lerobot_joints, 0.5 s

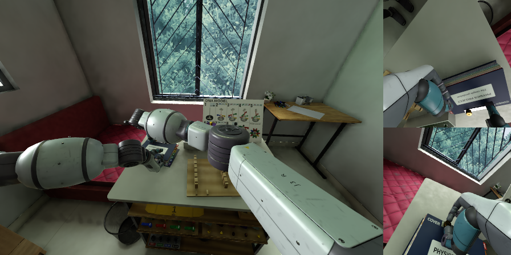R joints 111 -8 -89 51 44 -80 86, 910 231 53, 0 1 -100, 93 -36 -1, 3, tips 24 42 133, 27 75 135, 9 54 81. L joints 112 57 -99 119 -134 47 73, 764 167 76, 94 -25 -25, 30 19 94, 0, tips 22 -43 153, 24 -72 155, 9 -54 93. Torso joints 381. Base. Head 0 32. Camera 241 -1 573, 85 0 -53, 0 -100 0
{"right_j1.pos": 110.6, "right_j2.pos": -8.0, "right_j3.pos": -89.1, "right_j4.pos": 51.2, "right_j5.pos": 43.8, "right_j6.pos": -80.4, "right_j7.pos": 85.5, "right_grip.pos": 2, "right_thumb_x.pos": 23.9, "right_thumb_y.pos": 41.8, "right_thumb_z.pos": 132.7, "right_index_x.pos": 26.9, "right_index_y.pos": 75.3, "right_index_z.pos": 134.8, "right_middle_x.pos": 8.7, "right_middle_y.pos": 54.3, "right_middle_z.pos": 81.0, "left_j1.pos": 111.7, "left_j2.pos": 56.9, "left_j3.pos": -99.4, "left_j4.pos": 118.9, "left_j5.pos": -133.8, "left_j6.pos": 47.1, "left_j7.pos": 73.0, "left_grip.pos": 0, "left_thumb_x.pos": 21.7, "left_thumb_y.pos": -43.1, "left_thumb_z.pos": 153.4, "left_index_x.pos": 24.1, "left_index_y.pos": -72.0, "left_index_z.pos": 154.7, "left_middle_x.pos": 8.5, "left_middle_y.pos": -54.3, "left_middle_z.pos": 92.9, "t1.pos": 380.7, "forward.pos": 0.0, "left.pos": 0.0, "turn_left.pos": 0.0, "pan.pos": -0.1, "tilt.pos": 32.0}

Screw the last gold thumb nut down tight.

{"right_j1.pos": 110.8, "right_j2.pos": -7.7, "right_j3.pos": -89.5, "right_j4.pos": 51.5, "right_j5.pos": 44.0, "right_j6.pos": -78.9, "right_j7.pos": 83.2, "right_grip.pos": 5, "right_thumb_x.pos": 24.2, "right_thumb_y.pos": 40.4, "right_thumb_z.pos": 132.9, "right_index_x.pos": 26.5, "right_index_y.pos": 77.5, "right_index_z.pos": 135.2, "right_middle_x.pos": 8.7, "right_middle_y.pos": 54.3, "right_middle_z.pos": 83.7, "left_j1.pos": 111.2, "left_j2.pos": 56.8, "left_j3.pos": -99.6, "left_j4.pos": 118.6, "left_j5.pos": -134.5, "left_j6.pos": 46.8, "left_j7.pos": 73.3, "left_grip.pos": 6, "left_thumb_x.pos": 21.6, "left_thumb_y.pos": -43.2, "left_thumb_z.pos": 153.3, "left_index_x.pos": 21.8, "left_index_y.pos": -88.4, "left_index_z.pos": 157.5, "left_middle_x.pos": 8.2, "left_middle_y.pos": -54.4, "left_middle_z.pos": 93.3, "t1.pos": 380.4, "forward.pos": 0.1, "left.pos": 0.0, "turn_left.pos": 0.0, "pan.pos": -0.1, "tilt.pos": 32.2}
